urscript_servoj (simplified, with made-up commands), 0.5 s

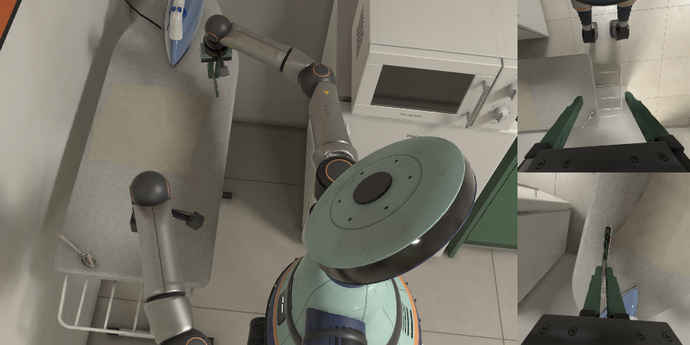R joints 86 84 -81 62 -103 85 -127, 374 -699 944, 6 -22 -97, 97 25 1, 7. L joints 118 2 -87 72 -64 102 -107, 409 -38 1125, 0 0 -100, 0 100 0, 80. Torso joints 322. Camera 236 572 2326, -1 -57 -82, -99 -8 7
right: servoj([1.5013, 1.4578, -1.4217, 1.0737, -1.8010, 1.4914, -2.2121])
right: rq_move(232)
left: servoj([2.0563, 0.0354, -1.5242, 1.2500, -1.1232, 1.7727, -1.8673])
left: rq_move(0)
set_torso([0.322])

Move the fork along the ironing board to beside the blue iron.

right: servoj([1.4010, 1.4406, -1.4519, 0.9616, -1.7511, 1.3577, -2.2117])
right: rq_move(254)
left: servoj([2.0564, 0.0362, -1.5241, 1.2511, -1.1230, 1.7729, -1.8669])
